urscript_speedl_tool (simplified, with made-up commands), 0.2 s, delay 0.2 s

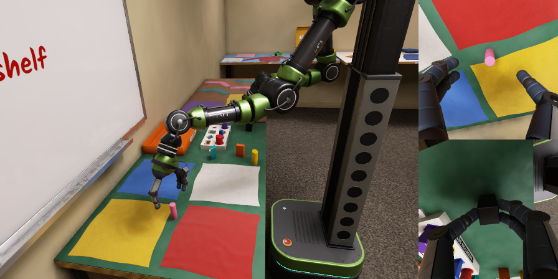R 188 559 1280, 0 100 0, 93 0 -38, 25, tips 0 -21 144, 12 21 146, -12 21 146. L -155 520 640, 0 100 0, -60 0 -80, 90, tips 0 55 145, 12 -53 147, -12 -53 147. Base. Camera 614, -3 46 89, 100 6 0

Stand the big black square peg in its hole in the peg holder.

right: speedl(in_tool([-0.005, -0.004, -0.063, 0.00, 0.00, 0.00]), a=5)
right: rq_move(235)
right: set_thumb([0.000, 0.000, 0.000])
right: set_index([0.000, 0.000, 0.000])
right: set_middle([0.000, 0.000, 0.000])
left: speedl(in_tool([0.000, 0.000, 0.000, 0.00, 0.00, 0.00]), a=5)
left: rq_move(71)
left: set_thumb([0.000, 0.000, 0.000])
left: set_index([0.000, 0.000, 0.000])
left: set_middle([0.000, 0.000, 0.000])
set_base([0.000, 0.000, 0.00])
